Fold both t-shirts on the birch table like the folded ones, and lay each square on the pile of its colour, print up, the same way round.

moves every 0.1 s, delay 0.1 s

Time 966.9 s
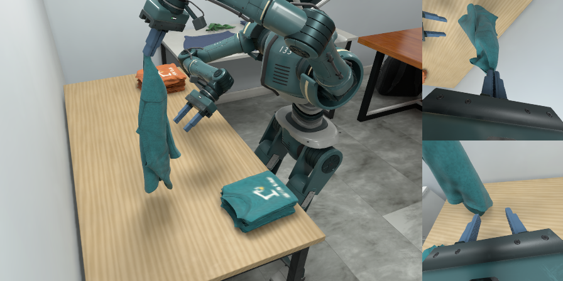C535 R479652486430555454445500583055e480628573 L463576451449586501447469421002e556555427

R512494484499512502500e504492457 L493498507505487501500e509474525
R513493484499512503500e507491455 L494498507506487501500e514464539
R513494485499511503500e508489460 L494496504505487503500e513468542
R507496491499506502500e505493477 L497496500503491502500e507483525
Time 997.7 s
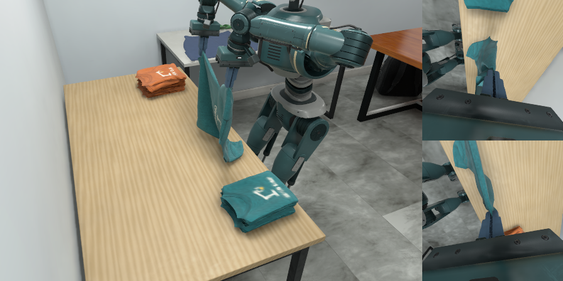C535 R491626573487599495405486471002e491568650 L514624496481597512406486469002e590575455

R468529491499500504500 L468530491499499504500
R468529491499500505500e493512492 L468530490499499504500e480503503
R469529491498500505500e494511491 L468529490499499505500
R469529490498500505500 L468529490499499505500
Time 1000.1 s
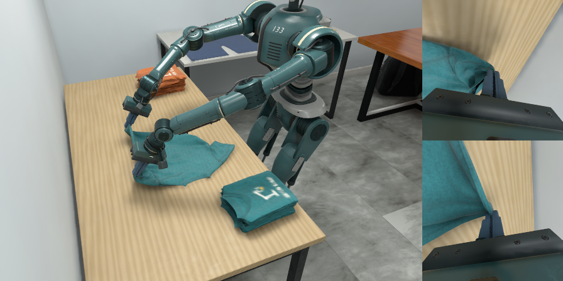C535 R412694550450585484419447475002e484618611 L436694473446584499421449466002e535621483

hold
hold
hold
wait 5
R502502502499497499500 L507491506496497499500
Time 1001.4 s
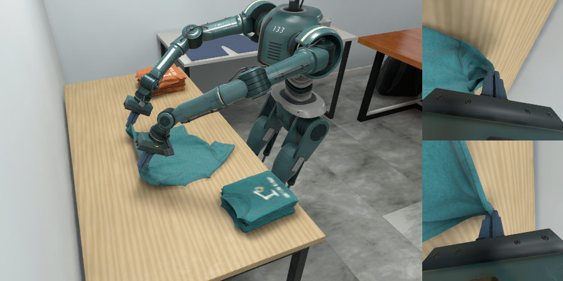C535 R414695551454585476420448470002e482618619 L443687478450586486422449464002e537605478

R506503505501495499500 L523486515498495497500e511490487
R505503505502495500500 L524489518500495497500e512499486
R505503505502495500500 L524493518500495498500e510499489
R506505505502496501500e498496503 L524499517500496498500e510500492
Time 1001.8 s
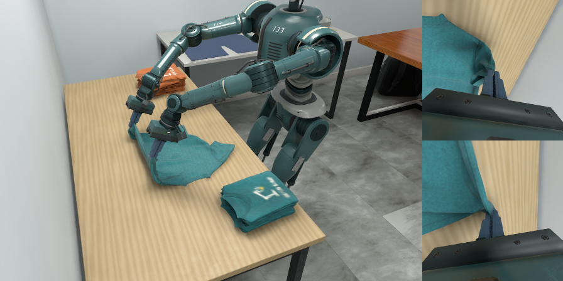C535 R417696554457586473422450464002e481617623 L453682485455587480423451460002e542602472

R506505505502497501500e499495504 L524503516500497498500e509506492
R506503504502497501500 L524508516500497499500e508511491
R506505504502497501500 L524513516499498499500e508516493
R505505504502497501500 L523515516499498499500e510533493
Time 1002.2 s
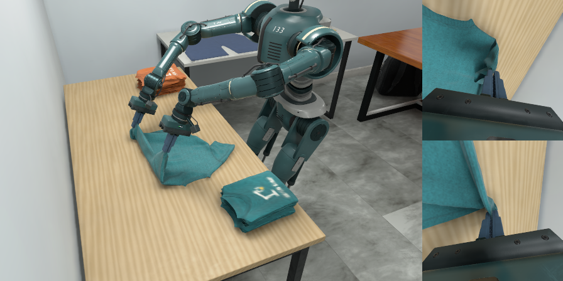C535 R420698556457586474424450458002e481616624 L464684492458588477424452456002e546606468

R505505505502497500500 L523517516499498499500e515548493
R505504504501498500500 L523518514499498500500e518551496
R505504504 L522518514500498500500e518547500
R506505504 L521519514e518543503
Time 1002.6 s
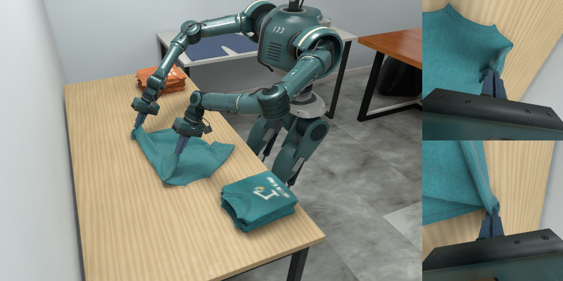C535 R422700557457587474426450455002e481616626 L474691499460588475424453455002e553627466

R505506504 L521520514501498501500e519540505
R505506503 L522520514e520538507
R505505503 L520518512e518532508
R503504503 L512512508500499500500e511519505
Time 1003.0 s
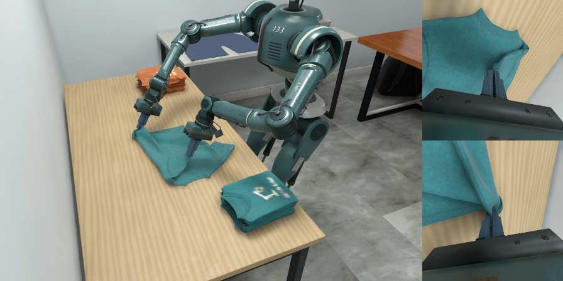C535 R424702559457587474426450455002e481616628 L483699504460588475426453453002e560640468

hold
L500501501
hold
hold
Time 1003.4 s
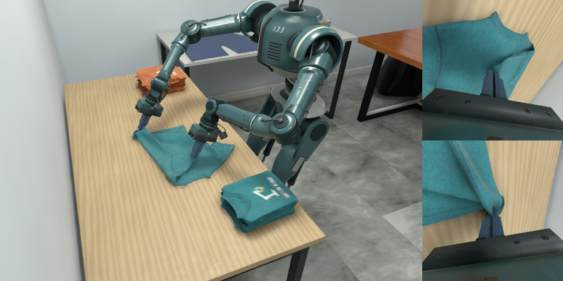C535 R425703560458587474426450455002e481616628 L486702507460588475426453452002e562645470

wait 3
R503503501500499501500 L503506502499503499500
R505506503 L505511504499505499500
L504509503
R501502501 L502503501500501500500
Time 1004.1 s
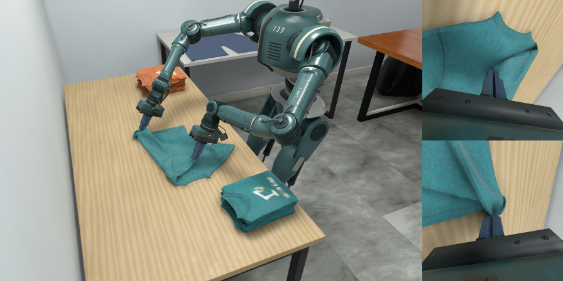C535 R426705560457586474427450454002e481617629 L487705508460588476424453456002e563646470

hold
R500500500
R500499500500500500527 L500500499500500500528
hold
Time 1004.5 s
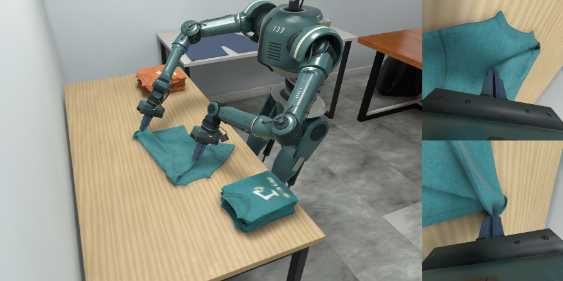C535 R426705560457586474427450454002e481617629 L487705508460588476423453456002e563646470

R500500500 L500500500
hold
hold
hold
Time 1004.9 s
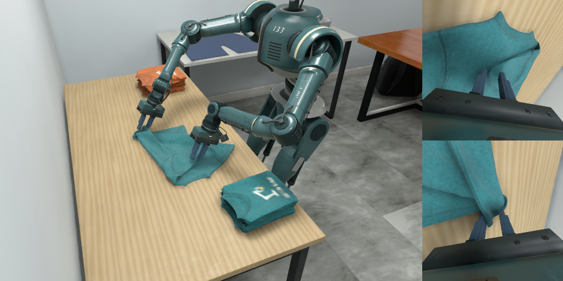C535 R426705560457586474427450454029e481617629 L487705508460588476423453456030e563646470

hold
R501500500 L501500500
R501500501 L501500501
R501500501 L501500500
L501500500
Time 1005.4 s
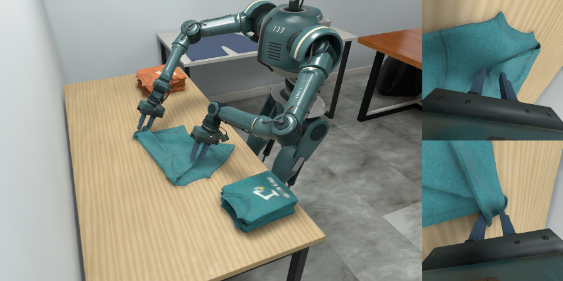C535 R426705560457586474427450454029e481617629 L488705508460588476423453456030e564646470

L501500500
hold
hold
R509496506501500498500 L508496506499503498500
R518491510501500497500 L515491512498506495500
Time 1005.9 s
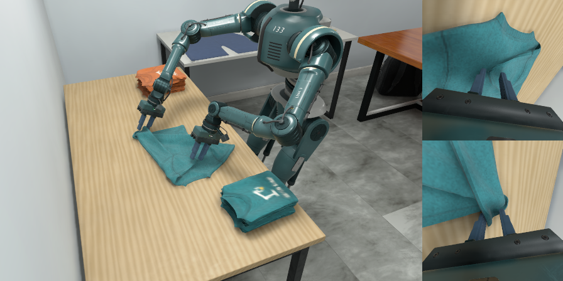C535 R426705560457586474427450454029e481617629 L488705508460588476423453456030e564646470

R520488510502500496500 L516488513498508494500
R519487509504500494500 L513486511499510493500
R518485507504500493500 L509484508500513492500
R517483506504500493500 L507482507499514491500
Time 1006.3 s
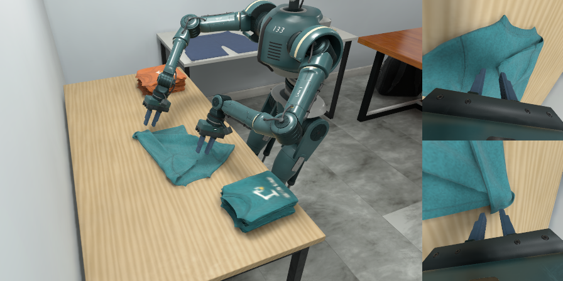C535 R436699565464591478423458452029e480609636 L495699513466592479414460469030e563643468

R516481506505500492500 L506481506499514491500
R516480505505500492500 L506481506500515491500
R516480504505500492500 L506481505500515490500e491484497
R515483504504500493500 L505482504499513491500
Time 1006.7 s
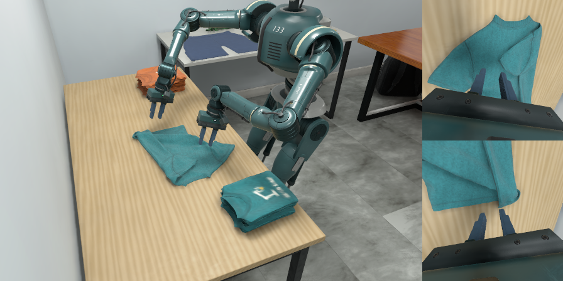C535 R442692567473595483419468450029e480604638 L497692516473595484405471488030e560639467

R509489502502500496500 L503489503499508495500
R503497501501500498500
L500500500
hold
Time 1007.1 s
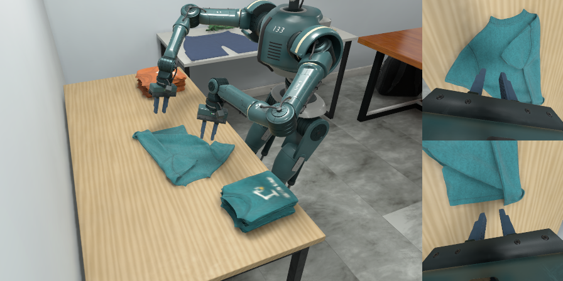C535 R446687569480597487418476449029e480601639 L499687517479597486402479500030e558635466

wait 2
B501499500
B502495501
B505488503
B507482505
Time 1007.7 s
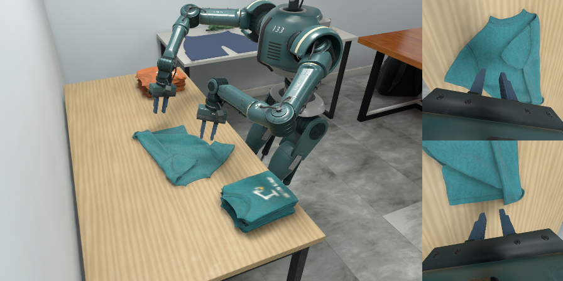C535 R446687569480597487418476449029e479602640 L498687517479597487402479500030e557635467

B510477506
B511473507
B513469508
B514467508
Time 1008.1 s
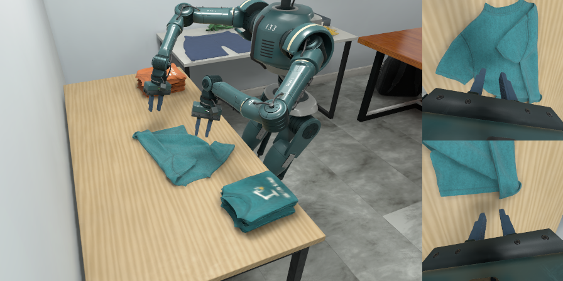C535 R438687575480597487419476447029e468602647 L491687525479597486402479498030e550635477

B514466508
B514466509
B514467509
B513469508
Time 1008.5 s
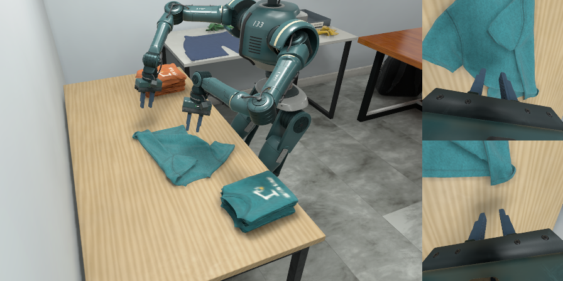C535 R428687582480597486420476445029e458602654 L483687533480597486402479496030e544635485

B512472507
B510476506
B508481505
B506486504
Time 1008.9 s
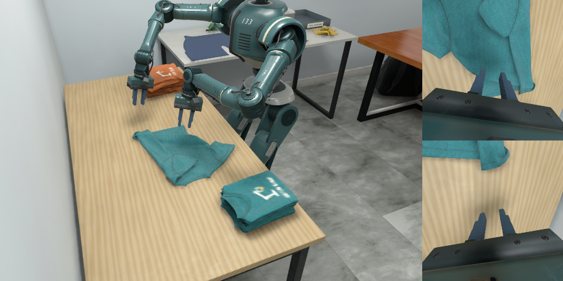C535 R418687588481597485421476443029e447602661 L474687540480597485402479493030e537635494

B503492502
hold
hold
hold
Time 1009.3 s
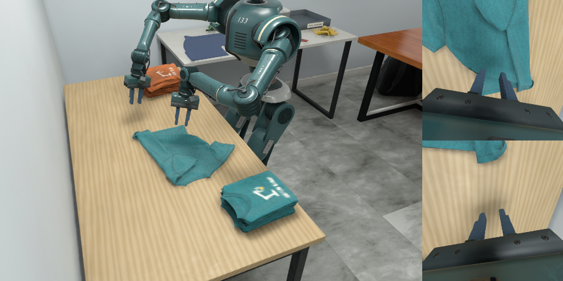C535 R416687590481597485422476443029e444602663 L472687543480597485403479493030e534635497

hold
hold
hold
R508500498500501500504 L506500500500507498504
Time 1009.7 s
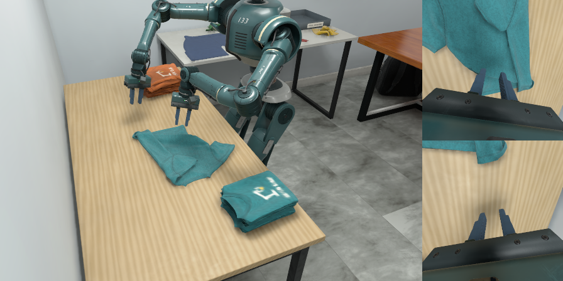C535 R416687590481597485422476443029e444602663 L472687543480597485403479493030e535635497

R516501496501502499500 L511500499499514497500
R519501496502502499500 L513500498498517497500
R519502496501502499500 L513500499499517496500
R518502496501502499500 L512500499499517496500
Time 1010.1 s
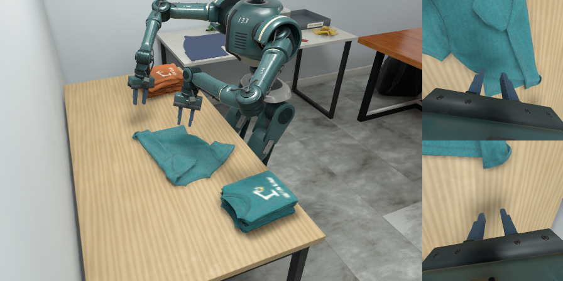C535 R421687589482597487420477444033e444601662 L476687542481597487402482510034e537633495

R518501495501502498500 L512500499499517496500
R519501495501502498500 L513500499499516496500
R519501496501503499500 L513500499499516496500
R519502496501503499500 L513500499499517496500
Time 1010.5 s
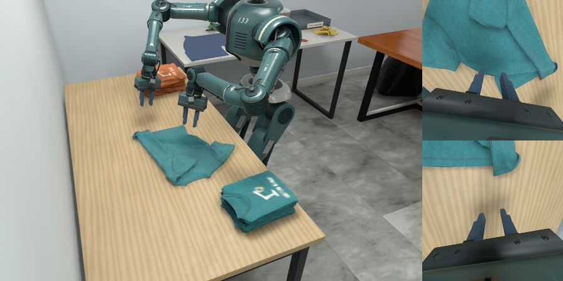C535 R429688587483598489418480447033e444601659 L481687542484598489407489535034e540631492

R519502495501502499500 L513500499499517496500
R519501495501502499500 L513499499499517496500
R518501496501502499500 L513499498498516496500
R518501496501502498500 L513500499498516496500
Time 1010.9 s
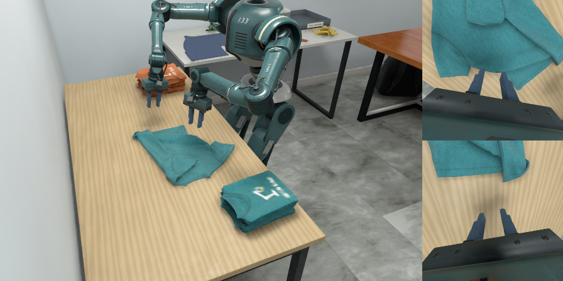C535 R439688585484598492415482450033e444600655 L488687541488599491421496561034e544629490

R519502496501502498500 L513500499499517496500e506492495
R519502495501502499500 L513500498499517496500
R518502495502502499500 L513501498499517497500
R517502495501502499500 L513502498499516497500
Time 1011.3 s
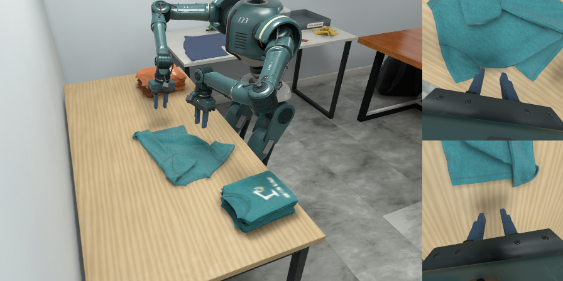C535 R446689583486599493414484452033e445601652 L493687541491599492437501577034e546626488

R516503495501502498500 L513503499499516497500
R514504495501503498500e502501489 L513504499499517497500
R513504494e502499490 L514506499500517498500
R513505494500502499500 L514507499500517498500
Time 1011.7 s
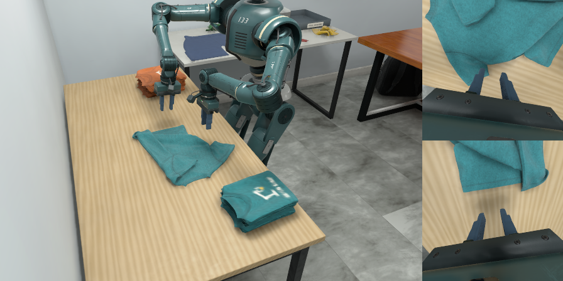C535 R454691581488599496411488455033e446601647 L499688540494599492462505592034e551625487

R513505494500502499500 L514507500500517498500
R512505494500502498500 L514506500500517498500
R512505494500502498500 L514506499500517498500
R512505494500502499500 L514507499500517498500
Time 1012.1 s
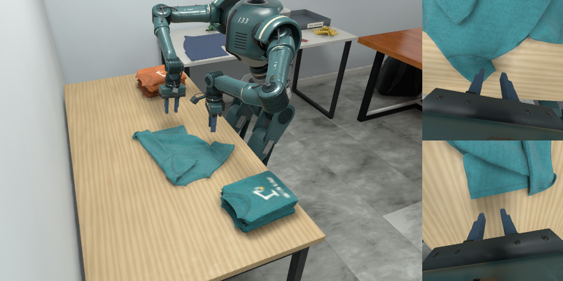C535 R459693578490599497410490458033e447603643 L505691540495600493487506599034e555625485

R512505494500502499500 L513507499500517498500
R512506494500502499500 L514506499500517499500
R512506495500502499500 L514506499499517499500
R513505494500502498500 L514507499499517498500e506496498
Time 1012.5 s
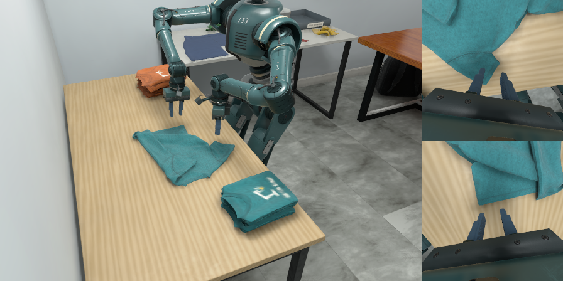C535 R464695576491600497409491460033e448605640 L511694540495600494510506599034e559624485

R512504494500502498500 L514507499500517498500
R512505494501502499500 L513507499500517498500
R512505494501502499500 L513506499500516498500
R507503497 L508503499500509499500
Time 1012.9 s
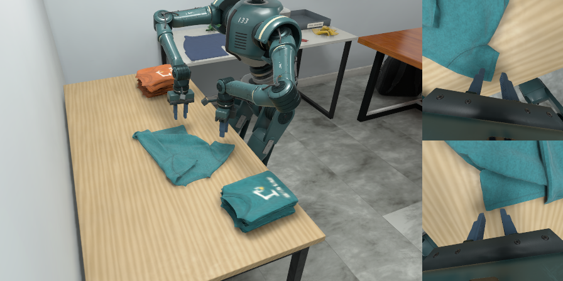C535 R470698573494600498407493464033e449608635 L518697539497600495539506592034e563623484

hold
R500500500 L500500501
L500500501500500500500
R500501500 L500502500
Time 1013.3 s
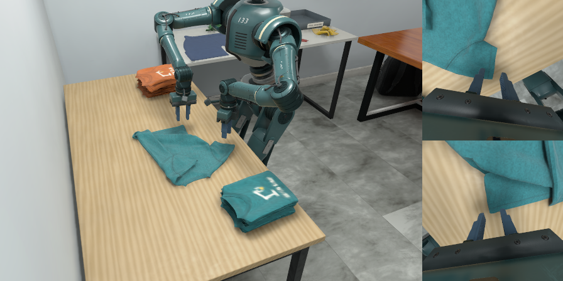C535 R471698572494600498407494464033e450608634 L519698539497600495544506590034e564623484

R501509501499502500500 L500509499
R503517502 L500517498
R504520502500502500500 L500520498
R504519501500503500500 L500519498
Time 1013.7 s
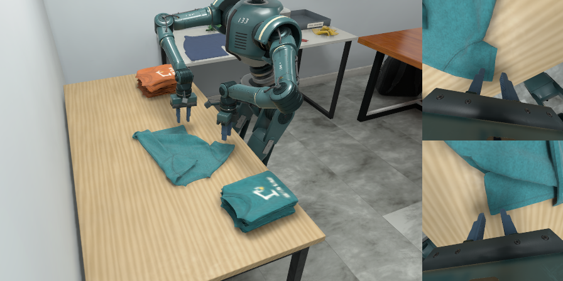C535 R472703573494600498406494466033e450612634 L519703539497600495544506590034e563625485

R503512501 L500512499
hold
hold
L500500500
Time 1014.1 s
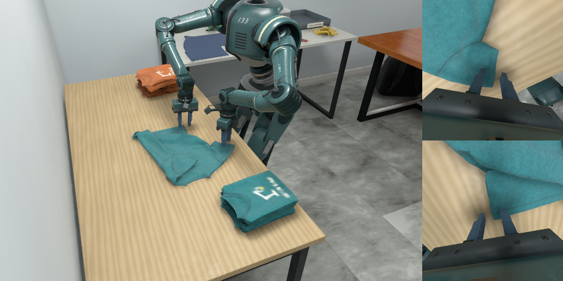C535 R473707573494600498405494468033e451614633 L519707538497600495544506590034e563627485

R500501500 L500501499
R500505500 L500504500
R500508500 L500508500
R500507500 L500507500
R500504500 L500503500
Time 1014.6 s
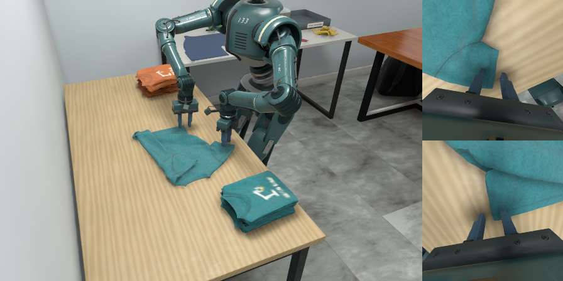C535 R473709573494600498405494468033e451616633 L519710538497600495544506590034e563628485

R500502500 L500502500
R500503500 L500502500
L500502500500500499500
L500503500
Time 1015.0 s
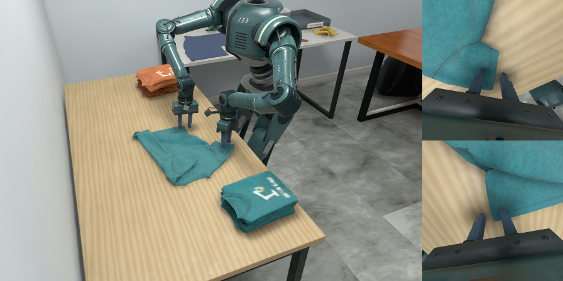C535 R473710573494600498405494468033e451616633 L519710538497600495544506590034e563628485

hold
hold
R499502500500500500467 L500503499500500500466
R497502499 L499502498
R495502499 L498502495
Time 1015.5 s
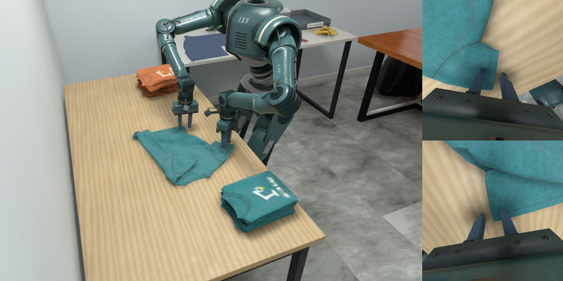C535 R473710573494600498405494468031e451616633 L519710538498600495544506589030e563628485

R496502499 L498502496
R497502499 L499502497
R497503500 L499502497
R496503499 L498502496
